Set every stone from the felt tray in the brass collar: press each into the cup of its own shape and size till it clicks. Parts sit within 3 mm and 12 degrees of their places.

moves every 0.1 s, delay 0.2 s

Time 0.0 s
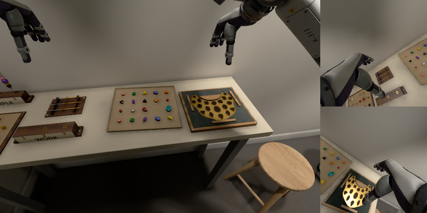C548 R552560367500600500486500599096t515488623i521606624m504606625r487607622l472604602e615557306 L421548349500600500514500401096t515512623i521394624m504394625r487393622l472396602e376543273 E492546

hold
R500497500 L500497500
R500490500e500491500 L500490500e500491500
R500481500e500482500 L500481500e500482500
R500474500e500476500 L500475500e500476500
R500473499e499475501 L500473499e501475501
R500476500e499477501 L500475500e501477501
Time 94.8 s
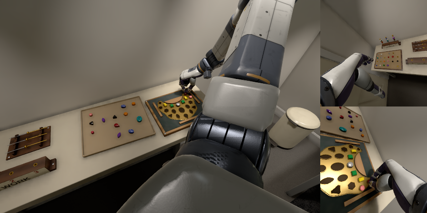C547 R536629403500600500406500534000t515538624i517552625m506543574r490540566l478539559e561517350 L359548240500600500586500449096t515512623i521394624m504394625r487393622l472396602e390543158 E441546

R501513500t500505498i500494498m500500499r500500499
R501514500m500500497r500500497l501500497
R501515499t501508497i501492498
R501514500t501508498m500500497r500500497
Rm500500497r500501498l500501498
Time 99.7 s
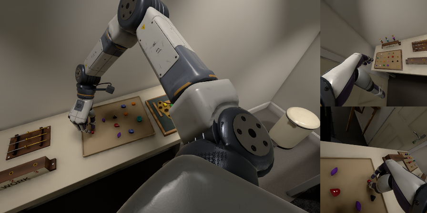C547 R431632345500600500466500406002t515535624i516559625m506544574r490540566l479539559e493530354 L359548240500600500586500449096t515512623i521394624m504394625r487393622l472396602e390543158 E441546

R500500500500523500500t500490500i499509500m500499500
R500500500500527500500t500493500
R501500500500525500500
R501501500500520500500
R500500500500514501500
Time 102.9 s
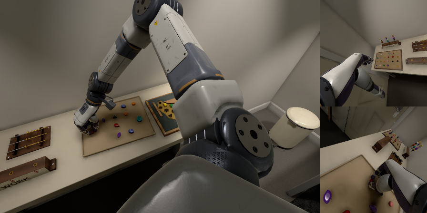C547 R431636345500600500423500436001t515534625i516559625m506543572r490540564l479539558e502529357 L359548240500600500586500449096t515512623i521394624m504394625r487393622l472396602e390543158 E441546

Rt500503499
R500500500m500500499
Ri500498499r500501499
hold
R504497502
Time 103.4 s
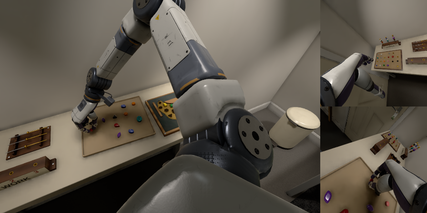C547 R431632345500600500423500436001t515535624i516559626m506543572r490540564l479539558e503525357 L359548240500600500586500449096t515512623i521394624m504394625r487393622l472396602e390543158 E441546

R512491506500498500500m500500499l500501499
R522487513500495500500
R533487520500493500500
R543490525500491500500
R551495529500490499500
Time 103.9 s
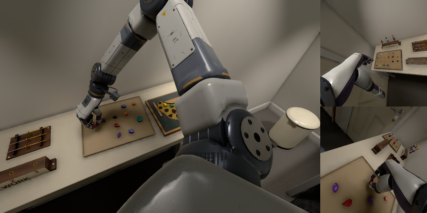C547 R437629349499600500426500432001t515535624i516559625m507544571r490541563l479540557e507523357 L359548240500600500586500449096t515512623i521394624m504394625r487393622l472396602e390543158 E441546

R554499531500489499500
R555500532500488499500e540508506
R555500532500488500500e539511505
R556500533500488499500e534509502
R557501533500488499500e530507500
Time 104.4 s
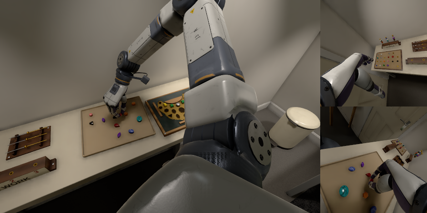C547 R462627363499600500440500420001t515535624i516559625m507544571r490541563l479540557e526523360 L359548240500600500586500449096t515512623i521394624m504394625r487393622l472396602e390543158 E441546

R556500533500488499500
R552500531500489499500
R547500528500490499500
R539502523500492499500
R532504519500493499500
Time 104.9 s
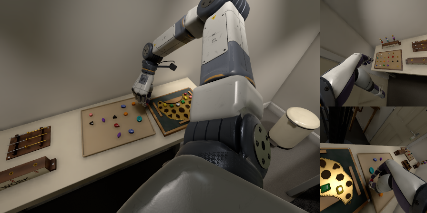C547 R490627379499600500457500410001t515535624i516559625m507544571r490541563l479540557e542528360 L359548240500600500586500449096t515512623i521394624m504394625r487393622l472396602e390543158 E441546

R523505514500495499500
R515506509500497499500
R509505505500498500500
R505505503
R503503502
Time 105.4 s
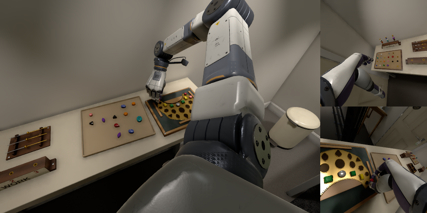C547 R502629386500600500465499406001t515535624i516559625m507544571r490541563l479540557e546532361 L359548240500600500586500449096t515512623i521394624m504394625r487393622l472396602e390543158 E441546

R501501501501500499500
hold
hold
hold
hold
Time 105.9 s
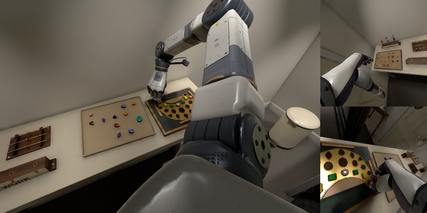C547 R504630387500600500466500406001t515535624i516559625m507544571r490541563l479540557e546533361 L359548240500600500586500449096t515512623i521394624m504394625r487393622l472396602e390543158 E441546

R500503500
R500505501
R500507501
R501507500
R501506500
R500505500
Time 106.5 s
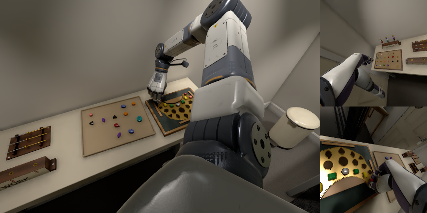C547 R503632387500600500466500406001t515535624i516559625m507544571r490541563l479540557e546534361 L359548240500600500586500449096t515512623i521394624m504394625r487393622l472396602e390543158 E441546

Rt500503499
R500502500t499502499
Ri500499500
hold
hold
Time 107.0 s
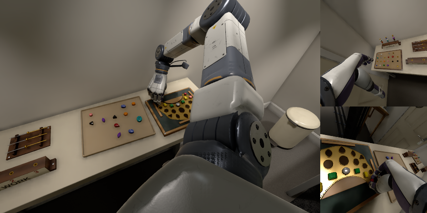C547 R504633387500600500466500406001t515535624i516558625m507544571r490541563l479540557e545535362 L359548240500600500586500449096t515512623i521394624m504394625r487393622l472396602e390543158 E441546

Rt500501500
R500501501t500501500i500501500
Rt500498500i500502500
R500499501
R500495500
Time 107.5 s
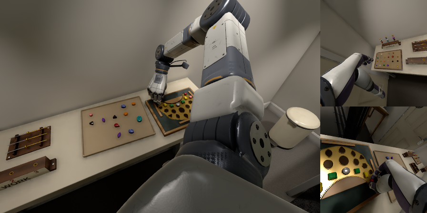C547 R504633387500600500466500406002t515534624i516558625m507544571r490541563l479540557e545535362 L359548240500600500586500449096t515512623i521394624m504394625r487393622l472396602e390543158 E441546

R500490500
R499491500m500500501
R498494499t500499500i499502500m500500502r500500502l500500501
R498498499
Rm500500502l500500502
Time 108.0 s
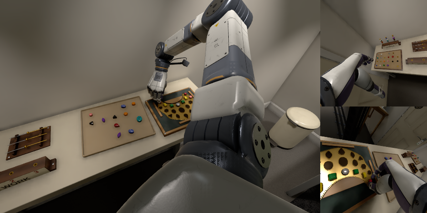C547 R503630387500600500466500406004t515533624i516560625m507544571r490541563l479540557e546533361 L359548240500600500586500449096t515512623i521394624m504394625r487393622l472396602e390543158 E441546

Ri500501500r500499501
hold
Rl500499501
Rt500504501i500497501r500500501
hold
Rt500505500i500496500l501500500
Rt500506500i501493500
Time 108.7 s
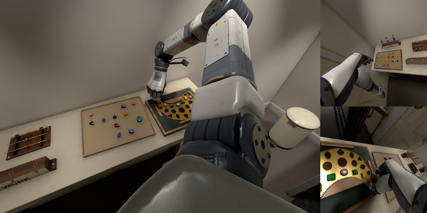C547 R503630387500600500466500406004t515533625i516560626m507544574r490540566l478539560e546533361 L359548240500600500586500449096t515512623i521394624m504394625r487393622l472396602e390543158 E441546

Rt500506500
Rt500505500i501494500
R500503500t501503499i501495499
R500508500t501508497i502490497m500500499r500500498l500500499
R500513500i501492497m500500497r500500497l500500497
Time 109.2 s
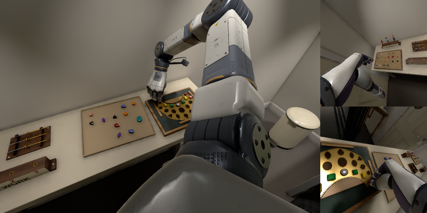C547 R503630387500600500466500406000t515540625i516553626m507544574r490540566l479539560e546533361 L359548240500600500586500449096t515512623i521394624m504394625r487393622l472396602e390543158 E441546

R501516500
R501517501t501509497i501492497m500500497r500500497l500500497
R502517501499500500500m500500497l500501498
Rr500501498
hold
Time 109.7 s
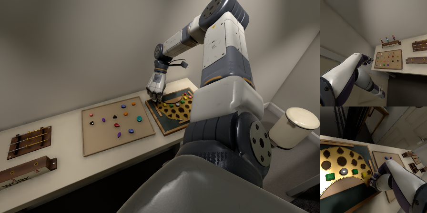C547 R502632389500600501466501406000t515539624i517549625m507544570r490540563l479539556e544535363 L359548241500600500586500449096t515512623i521394624m504394625r487393622l472396602e390543159 E441546

R499503504499500500500 L499501505
hold
Rt500507499i500497499
R500504501500500500500m500500502r499500501l500499501
Rt500506499i500498500r499500502l500499502 L499500500
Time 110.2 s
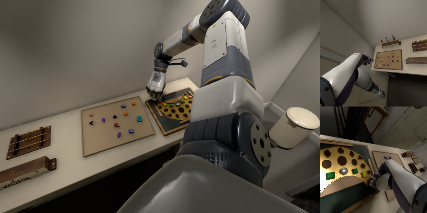C547 R502631388500600500466500406000t515539625i517549625m507544569r491541561l479540555e545534362 L359548240500600500586500449096t515512623i521394624m504394625r487393622l472396602e390543158 E441546

Rt500504499i500501500m500500503r500500503
R500504501t500511497i501493498l501500502
R500503500t501512497i502489496m500500499r500500499l501500499
R501501500t500510497i502489496m500500497r500500497l500501498
R501501500t500509497
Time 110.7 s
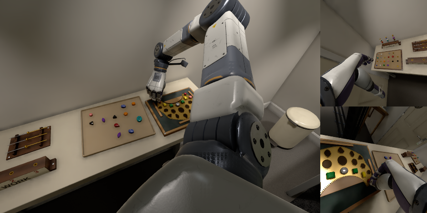C547 R502631388500600501466501406000t515541625i516552626m507544572r490541564l479539558e545534362 L359548240500600500586500449096t515512623i521394624m504394625r487393622l472396602e390543158 E441546

R501501500t500508497i501493498
R500499500t500504498i500496499m500500501r500501500
R500497500t500493500i499507501m500500503r500500502l500500502
R494493499499503499500t500483500i498516501m500500505r500501503
R485488497499507499500t500482500i498519501
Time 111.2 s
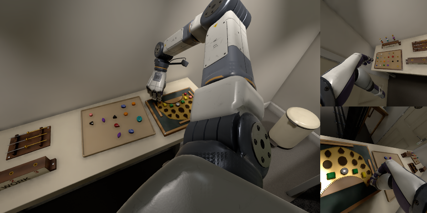C547 R502630388500600500466500406000t515541625i517552626m507544569r490541561l478540556e546534361 L359548240500600500586500449096t515512623i521394624m504394625r487393622l472396602e390543158 E441546

R472489494500513500500i499517499r500500502l500500502
R461494492500518500500i500507498
R450498490500523500500 L500500500
R443499488500526500500r500499501l501499501
R438500487500529501500
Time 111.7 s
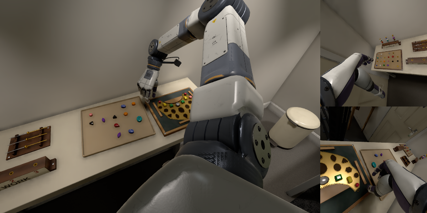C547 R490626385501600500448500415020t515522625i515571626m507544574r490541565l478540559e543530361 L359548240500600500586500449096t515512623i521394624m504394625r487393622l472396602e390543158 E441546

R438500486500529501500
R438500486501529501500
R437499487501530501500
R438500487501530501500
R438500487500529501500
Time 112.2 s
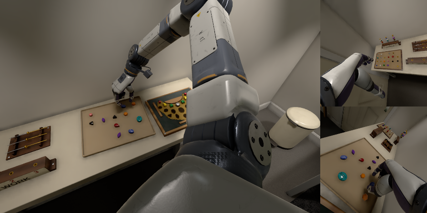C547 R460626379501600500414500449020t515522625i515571625m507544574r490540566l479539560e531526361 L359548240500600500586500449096t515512623i521394624m504394625r487393622l472396602e390543158 E441546

R442503487500527501500
R448506489500524500500
R457509491501520500500
R466510493501516501500
R476509495501512501500
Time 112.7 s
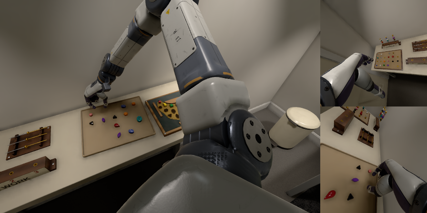C547 R431628373501600499400501493020t515522625i515571625m507544574r490540566l479539560e510521357 L359548240500600500586500449096t515512623i521394624m504394625r487393622l472396602e390543158 E441546

R484507497500508501500
R491505499
R496505499
hold
R499501500
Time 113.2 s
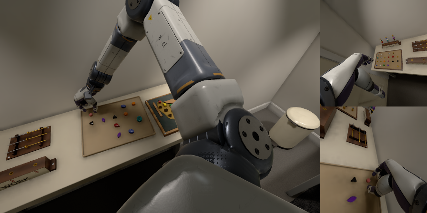C547 R422632371500600499400500508020t515522625i515571625m507544574r490540566l479539560e499523354 L359548240500600500586500449096t515512623i521394624m504394625r487393622l472396602e390543158 E441546

hold
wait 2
R499507499t500510500i500493500
R498514499t500503499i500499500
R499515499t500504499i500498500m500500499r500500499l500500499
R500510501t500505500i500496500m500500501r499500500l500499500
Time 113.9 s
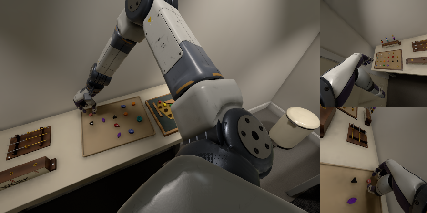C547 R421634370500600500400500508015t515526625i515568625m507544574r490540566l479539560e498525355 L359548240500600500586500449096t515512623i521394624m504394625r487393622l472396602e390543158 E441546

R500505500t500503500i500496500l500500501
Rt500503500i500496500r500500501l500500501
Rt500503500i500495500
Rt500503500
Rt500501500i500498500m500500499r500500499l500500499
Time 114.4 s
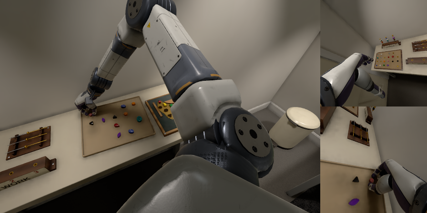C547 R421637370500600500400500508008t515530624i515564625m507543574r490540566l479539560e498529356 L359548240500600500586500449096t515512623i521394624m504394625r487393622l472396602e390543158 E441546

Rt500502499i500498499m500500498r500500498l500500498
Ri500497499m500500497
Rt500502500r500501498
Ri500498500l501500499
R500500500
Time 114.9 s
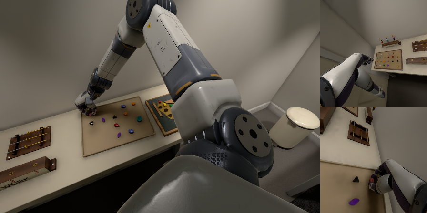C547 R421637370499600500400500508005t515533624i515561625m507544572r490540564l478539558e498529356 L359548240500600500586500449096t515512623i521394624m504394625r487393622l472396602e390543158 E441546

R500498500
R500494500
R500487500t500503499
R500483500
R499487500
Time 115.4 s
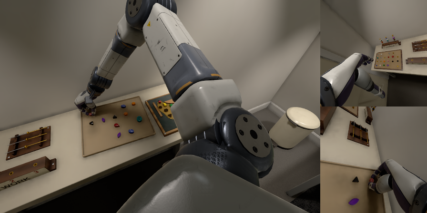C547 R421636370500600500400500508004t515533624i515561625m507544572r490541563l479539558e498528356 L359548240500600500586500449096t515512623i521394624m504394625r487393622l472396602e390543157 E441546

R500495500i500497499
R500500500500500499500
hold
hold
hold
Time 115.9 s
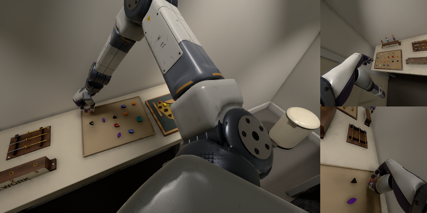C547 R421632370500600500400500508004t515533624i515560625m507544572r490541563l479539558e498524354 L359548240500600500586500449096t515512623i521394624m504394625r487393622l472396602e390543158 E441546

R509493501500503500500
R519488502500506500500
R533485504500509500500
R544488504500512500500
R554493506500514500500
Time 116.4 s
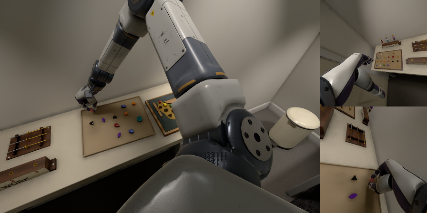C547 R426629371500600500401500514004t515533624i515560625m507544572r490541563l479539558e501520354 L359548240500600500586500449096t515512623i521394624m504394625r487393622l472396602e390543158 E441546

R560498506500516500500
R563500507500517500500
R563500506500517500500
R563500507500517499500e551494495
R563500507500517499500e549494491
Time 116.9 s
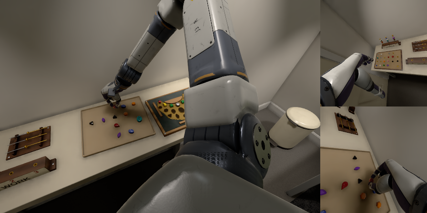C547 R454626374499600500408499539004t515533624i516560625m507544572r490541563l479539558e525514356 L359548240500600500586500449096t515512623i521394624m504394625r487393622l472396602e390543157 E441546

R564500507500518499500
R563500507500517499500
R557500506500516499500
R550500506500514499500
R541503505500511499500
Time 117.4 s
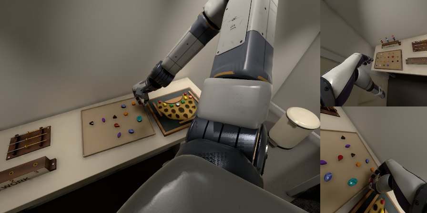C547 R485626377499600500423499564004t515533624i516560625m507544572r490541563l479539558e552513351 L359548240500600500586500449096t515512623i521394624m504394625r487393622l472396602e390543158 E441546

R532504505500508499500
R522506503500506499500
R515506502500504499500
R508505501
R504503501
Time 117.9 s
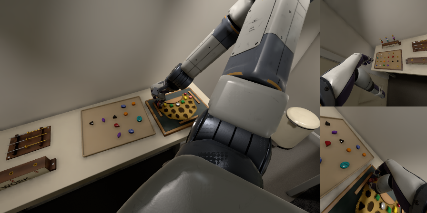C547 R502628379500600500435500576004t515533624i516560625m507544572r490541563l479539558e565513346 L359548240500600500586500449096t515512623i521394624m504394625r487393622l472396602e390543158 E441546

R502502501
hold
R500500500
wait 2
R499503501
R498505501e498504504
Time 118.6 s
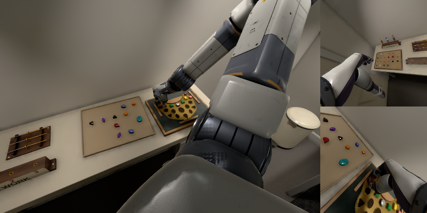C547 R504629379500600500435500576004t515533624i516560625m507544572r490541563l479539558e566514346 L359548240500600500586500449096t515512623i521394624m504394625r487393622l472396602e390543158 E441546

R499507501e498506505
R500507501e500506504
R500506500e501507503
R500505500e501506502
R500503500e500503501
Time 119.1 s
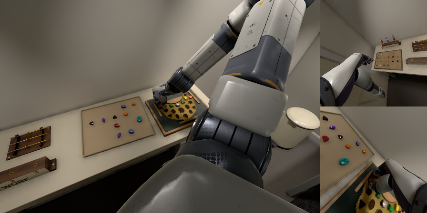C547 R503632379500600500435500576004t515533624i516560625m507544572r490541563l479539558e566517347 L359548240500600500586500449096t515512623i521394624m504394625r487393622l472396602e390543157 E441546

Re500501501
hold
hold
hold
hold
